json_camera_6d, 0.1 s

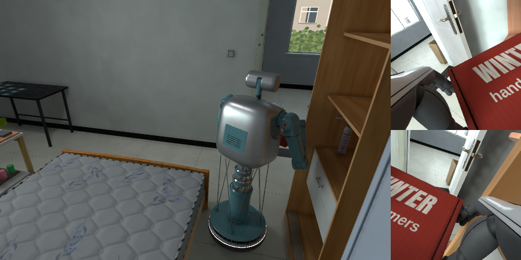R 750 64 1927, -24 73 64, 74 -28 60, 76, tips 11 3 125, 17 92 125, 4 95 126. L 575 -14 2084, 22 95 24, -66 32 -68, 77, tips 11 -3 124, 17 -93 126, 4 -95 125. Base. Camera 1118, 1 -90 -44
{"right": {"position": [0.750, 0.064, 1.927], "rotation": [-0.624, -0.617, 0.480, 0.745, -0.283, 0.604], "gripper": 0.076, "thumb": [0.011, 0.003, 0.125], "index": [0.017, 0.092, 0.125], "middle": [0.004, 0.095, 0.126]}, "left": {"position": [0.575, -0.014, 2.084], "rotation": [0.719, 0.013, -0.694, -0.660, 0.324, -0.678], "gripper": 0.077, "thumb": [0.011, -0.003, 0.124], "index": [0.017, -0.093, 0.126], "middle": [0.004, -0.095, 0.125]}, "base": [0.000, 0.000, 0.000]}

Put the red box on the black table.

{"right": {"position": [0.746, 0.062, 1.929], "rotation": [-0.631, -0.620, 0.465, 0.736, -0.289, 0.612], "gripper": 0.081, "thumb": [0.015, -0.001, 0.124], "index": [0.021, 0.095, 0.125], "middle": [0.004, 0.095, 0.126]}, "left": {"position": [0.578, -0.013, 2.080], "rotation": [0.710, 0.010, -0.705, -0.670, 0.320, -0.670], "gripper": 0.081, "thumb": [0.015, 0.001, 0.125], "index": [0.021, -0.095, 0.126], "middle": [0.004, -0.095, 0.125]}, "base": [0.000, 0.000, 0.131]}
